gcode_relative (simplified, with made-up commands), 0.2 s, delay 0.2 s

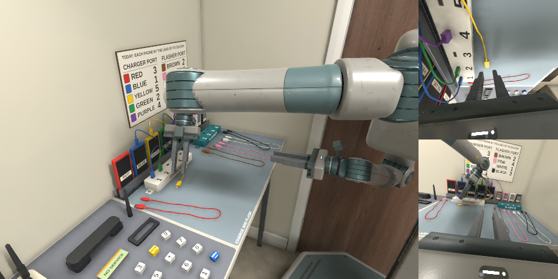R 371 134 113, 96 27 -10, 28 -96 1, 26. L 613 400 66, -27 41 -87, -83 -55 0, 27. Base. Camera 7 815 569, 64 -61 -46, -69 -72 -1

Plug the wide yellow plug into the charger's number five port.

T2 G91 G1 X0.3 Y-0.1 Z-10.8 A1.9 B1.2 C-0.7 S26.7
